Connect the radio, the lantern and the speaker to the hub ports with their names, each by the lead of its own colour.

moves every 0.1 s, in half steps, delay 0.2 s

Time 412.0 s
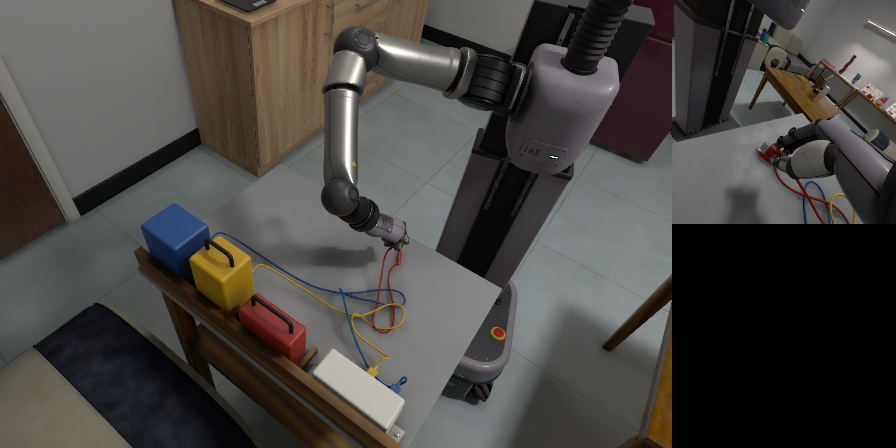C547 R541679408511596526598494481003t514539603i522555607m506554607r492534556e518600460

R500492490499486506500
R498486478498468514500
R494480467498450525500
R489478461497438531500
R485478458494430536500
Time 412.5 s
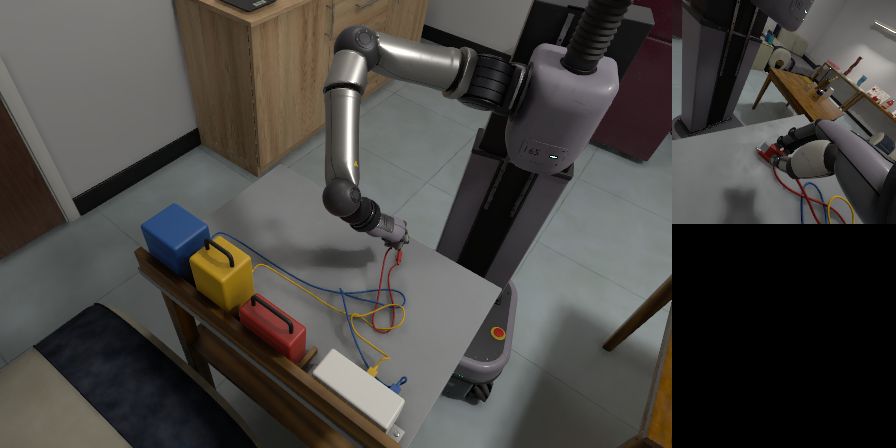C547 R541678407507596526599496488003t514539603i522555607m506554607r492534556e518598457

R481478461490428536500
R479482461486426535500
R477486463483426533500
R475492464481426530500
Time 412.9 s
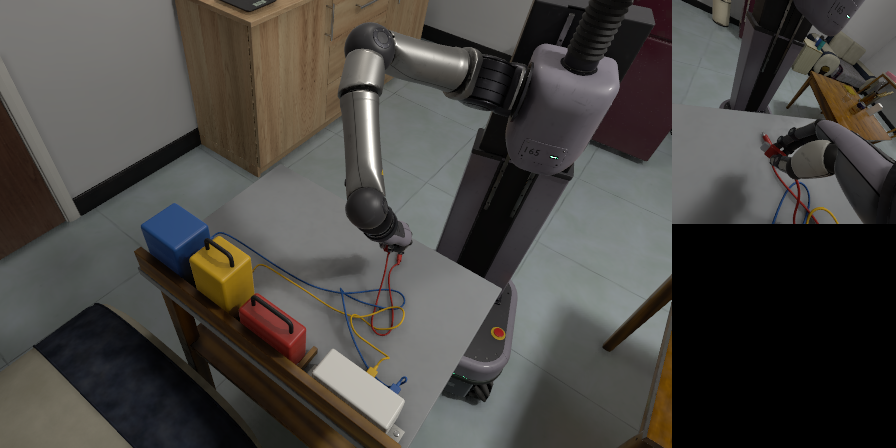C547 R537674400479596521595515526003t514539603i522555607m506554607r492534556e523591444

R475494464477428528500
R477498463474428525500
R481498463472428523500
R485500462469426520500
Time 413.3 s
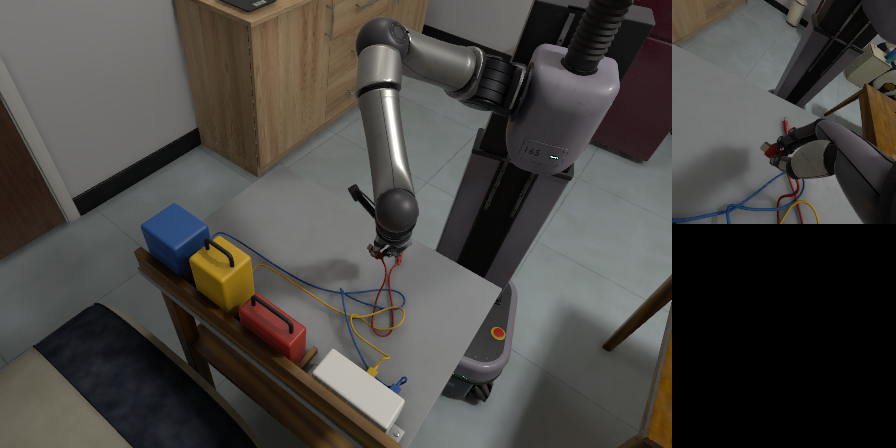C547 R532673393458591497572536560003t514539603i522555607m506554607r492534556e527586439

R489500459466426516500
R493500459466426512500
R495500458465426508500
R498502456464428504500
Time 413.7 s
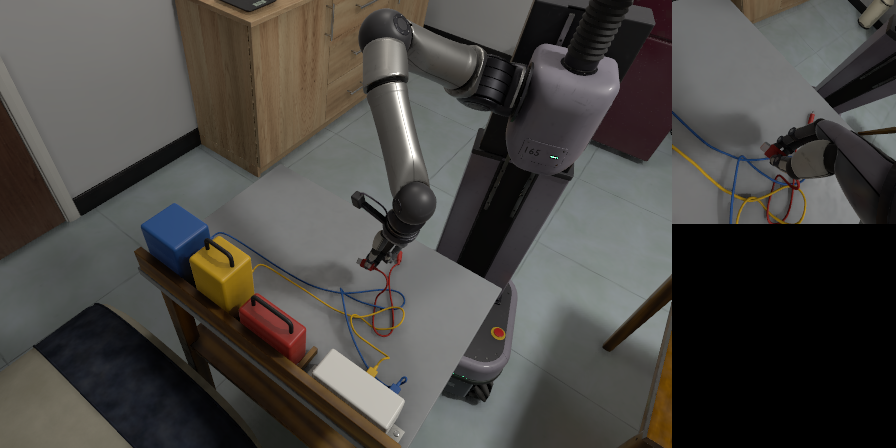C547 R529673385456582462537554575003t514539603i522555607m506554607r492534556e527584442

R500502455464428500500
R502506453463428496500
R502508451464426492500
R499514449466426490500
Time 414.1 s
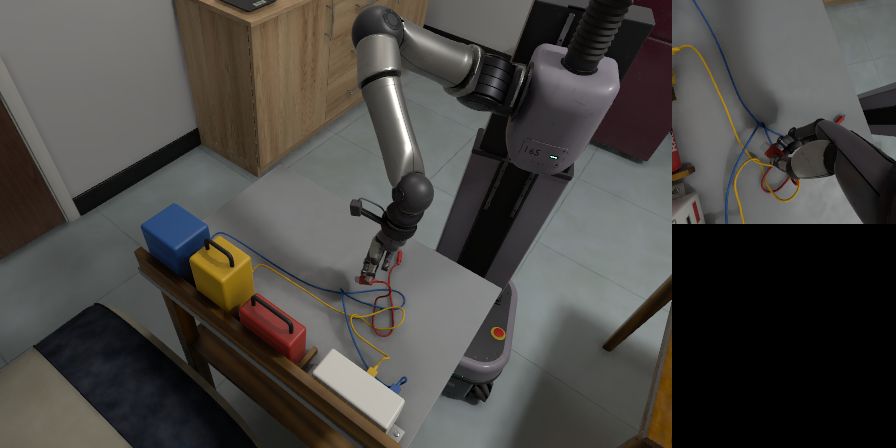C547 R529673377477569432503571571003t514539603i522555607m506554607r492534556e524586448

R499520447467426485500
R497528448468426481500
R493534448470428479500
R485536448474436480500
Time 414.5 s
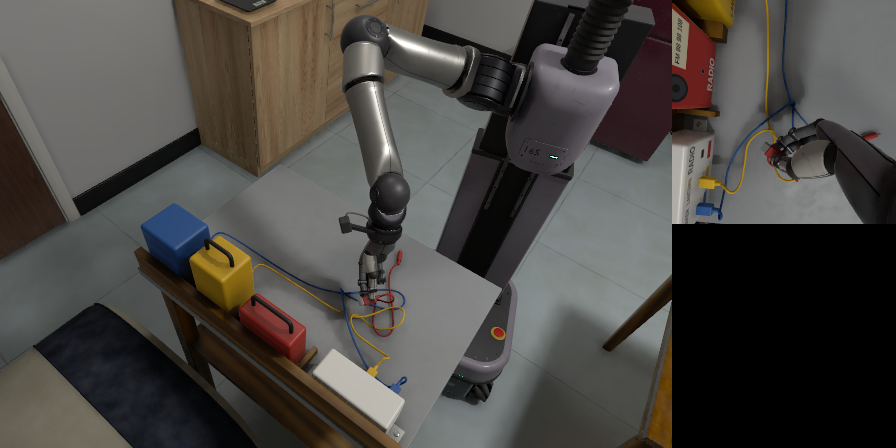C547 R530675368514554417481584551003t514539603i522555607m506554607r492534556e520593454

R479534447478446481500
R475528448485462484500
R475522452490476490500
R476514457493488495500
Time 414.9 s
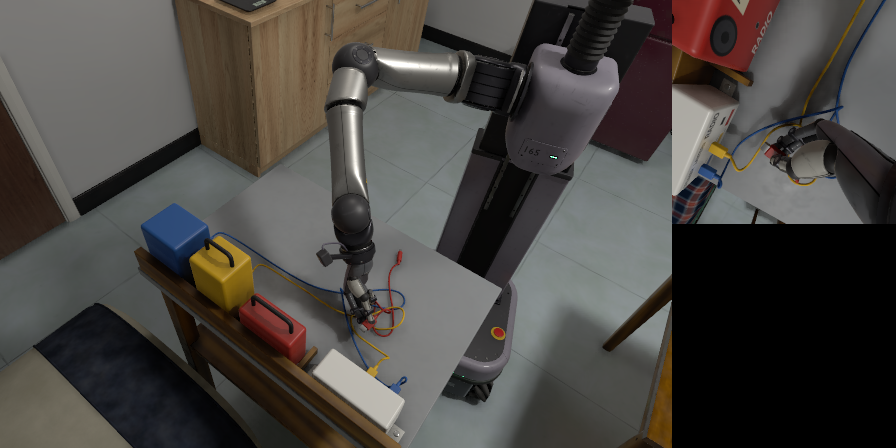C547 R529680359551538423475592530003t514539603i522555607m506554607r492534556e518606452

R480508467
R485502474
R489500484
R494498491
